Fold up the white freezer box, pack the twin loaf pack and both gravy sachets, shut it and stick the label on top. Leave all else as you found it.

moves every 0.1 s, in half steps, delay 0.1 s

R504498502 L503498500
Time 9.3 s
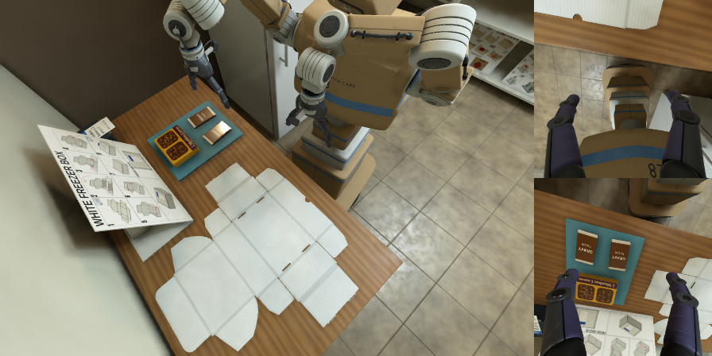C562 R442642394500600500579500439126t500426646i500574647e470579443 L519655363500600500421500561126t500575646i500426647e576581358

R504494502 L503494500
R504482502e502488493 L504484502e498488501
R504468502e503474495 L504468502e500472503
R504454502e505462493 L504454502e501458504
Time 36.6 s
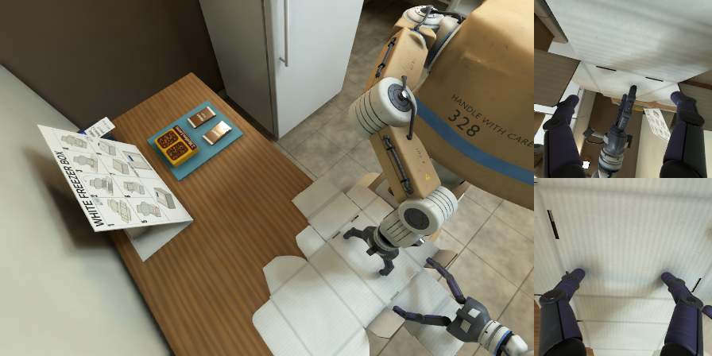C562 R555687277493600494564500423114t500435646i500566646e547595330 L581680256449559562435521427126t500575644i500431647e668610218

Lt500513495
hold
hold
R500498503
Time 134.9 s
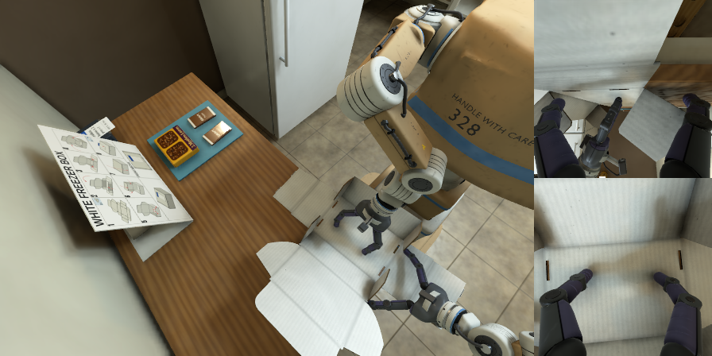C562 R547687289466590471434500575090t500447646i500554646e541588335 L566686264448562559426502433126t500592635i500409636e655623224

L516486526498500523500t500505496i500494497
Ri500496502 L521486532495500525500t500506494i500494496
L525492537493500526500t500506495
Ri500495502 L525498539492500525500t500505496
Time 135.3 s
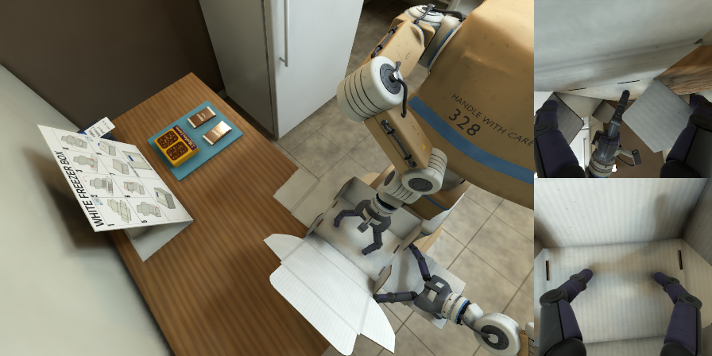C562 R547687289466590471434500575090t500447646i500554646e541588335 L568684269441555559425491434126t500598629i500402632e663627223

L518504537492494519500t500502498
L507506533496488514500
L499504527498486507500
Ri500495501 L495502519500488503500t500500499
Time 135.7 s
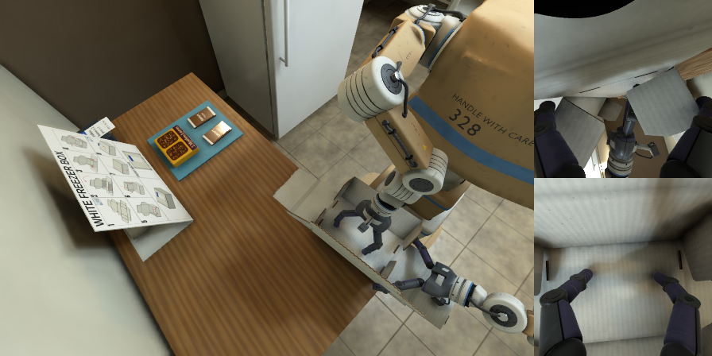C562 R548687289466590471434499576090t500447646i500554647e541588335 L571684275431549554431477432126t500602626i500400630e671632224

hold
Lt500499500
Ri500494501
hold
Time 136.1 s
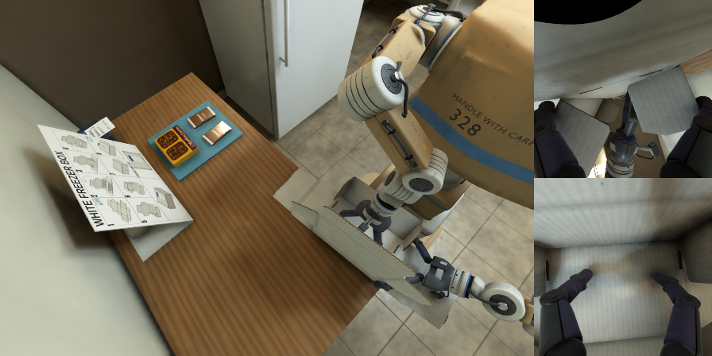C562 R547687289466590471434499575090t500447646i500554647e541588335 L571685277427548550435476428126t500601626i500399629e672634225

L498498507502500499500
L498494507504500499500
L498490507509502498500t500498502i500502502
L494480508516502497500t500494505i500508506
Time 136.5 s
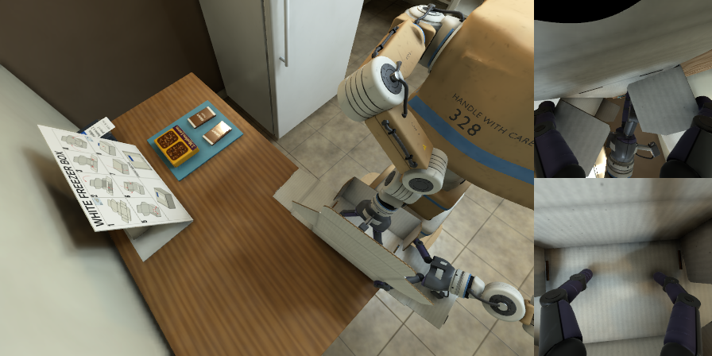C562 R547687289466590471434499575090t500446646i500554647e541588335 L571685277427547550435476428126t500601626i500399629e672634225

Ri500494501 L491472508521502494500t500490508i500516511
L486466509521502494500t500482512i500529516
Ri500493501 L484464508519502495500t500483510
L484470506517500496500t500486508i500521510
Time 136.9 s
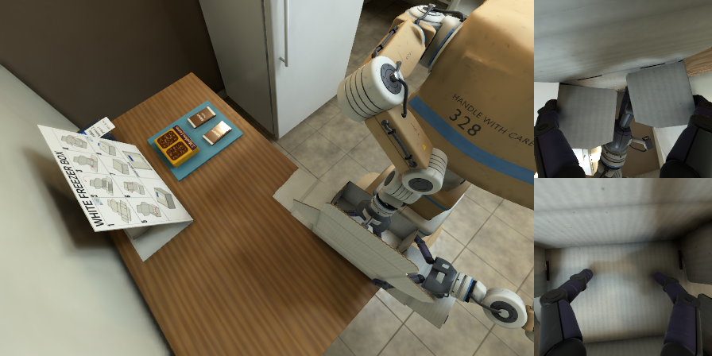C562 R547687289466590471434499575090t500447646i500554647e540588335 L570681277429543556433487427126t500594632i500407635e671633225

L487476506513500500500t500487508i500514505
L491480505507500502500t500487508i500513505
R505512503t500497500i500491500 L495482504i500514505
L498484504501502502500
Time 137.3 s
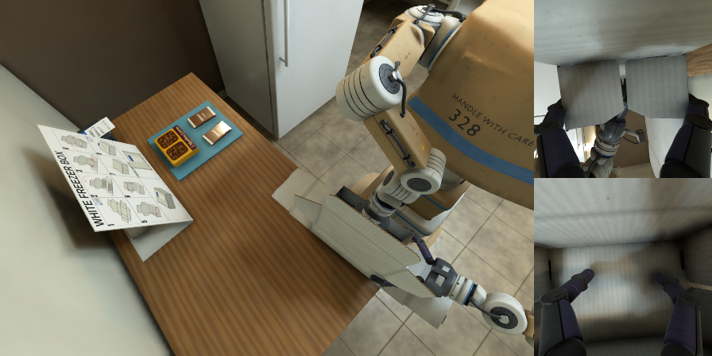C562 R547687289466589471435500576089t500449646i500554647e540588335 L569678277429538560434494425126t500587637i500417640e671633225

Rt500496500 L500486503i500515506
hold
Rt500496500i500492501 Lt500487506i500517506
Lt500486507i500518507
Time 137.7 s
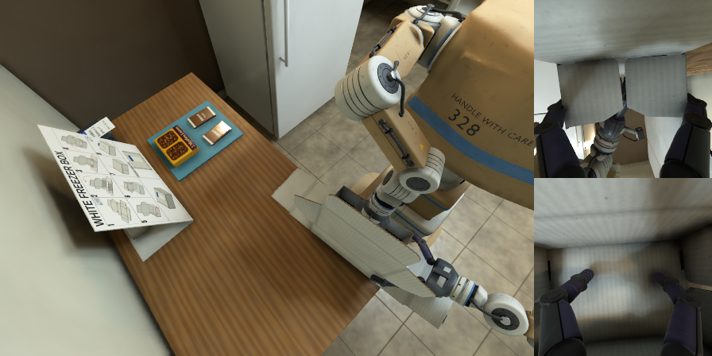C562 R547687289466589470434500575088t500448646i500553646e540588335 L569677277429537560434495425126t500586638i500419640e672633225

Rt500495500 Lt500485507i500520507
Lt500484507i500521507
Lt500483507i500523507
R507510502i500492502 Li500524508
R507496502t500494501 L498492504t500482508i500526508
R507478505t500503501i500489501 L498496504500500500500
R500452513t500512500i500488499 L500500503t500481508i500529508
R492428525500500500500i500491499 Lt500480508i500530509
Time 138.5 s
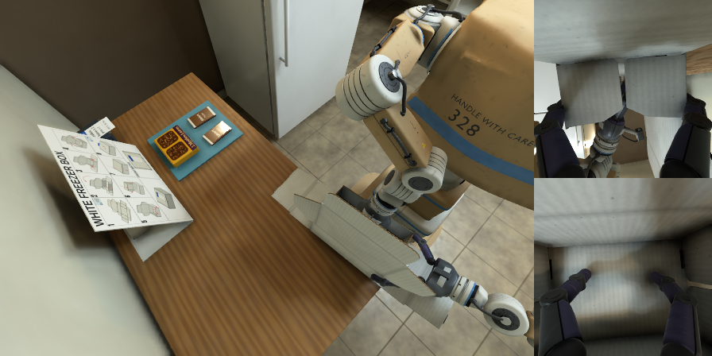C562 R547685289467590471434500575085t500445647i500546648e540586335 L569677277429537560434495425126t500585638i500419640e672633225

R480410542t500509499i500495499 L500498500499502498500t500479508i500532509
R469404559499504496500t500505500i500495500e464420573 L499498498499504498500t500478509i500534509
R458418578493512485500t500505500i500495500 L499498496500508500500t500478509i500535509
R451440595486524470500t500510500i500495500 L499498496500510500500t500477509i500537509
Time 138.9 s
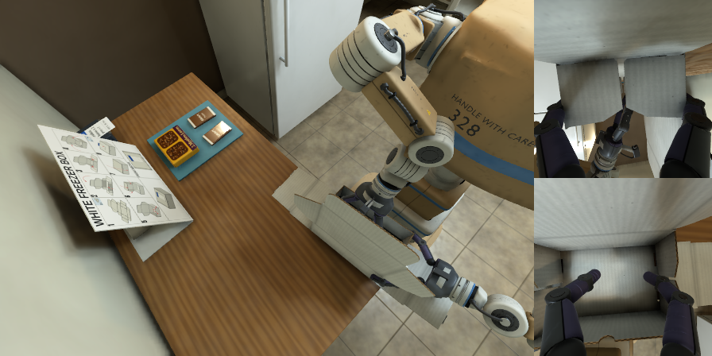C562 R544669297467590471435501576062t500459646i500538646e535573345 L569677276430537561433495426126t500584638i500419640e671633225

R446468601480532460500t500505500i500495500 L498498494500510500500
R447486603478536454500t500505500i500496500 L498498494500510500500
R455498594481538451500t500503499i500494499 L498498494500510500500
R463504584481538448500t500511498i500484497 L499498496499508498500
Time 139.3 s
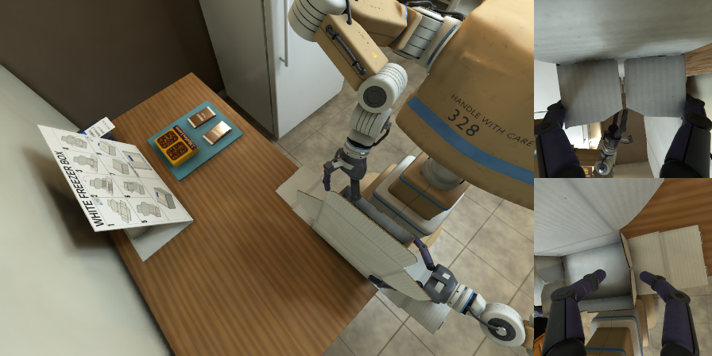C562 R533661315484592464454526585049t500467646i500532647e517572380 L568677275434537566428495430126t500584638i500419640e669632224

R472510573485536447500t500504499i500494499 L502500499
R477512563490536446500t500498501i500504501
R482512556491536445500 L503502500
R482514554490534446500 L503500500
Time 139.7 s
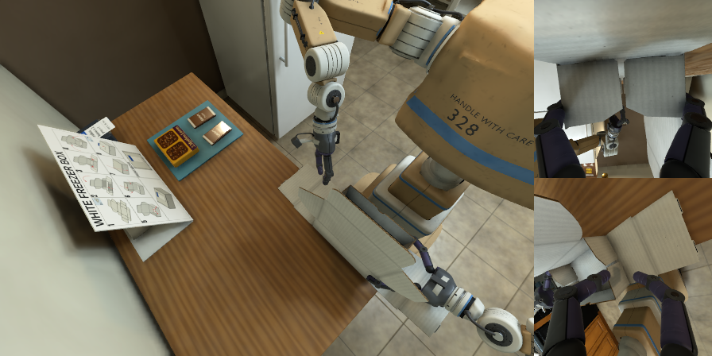C562 R527663330507589455491545589035t500472645i500524645e514586414 L568677274437538568426495433126t500584638i500419640e667631224

R482516556488534445500 Li500538509
R483516555491534445500
R486516555491536445500
R489518556491536445500
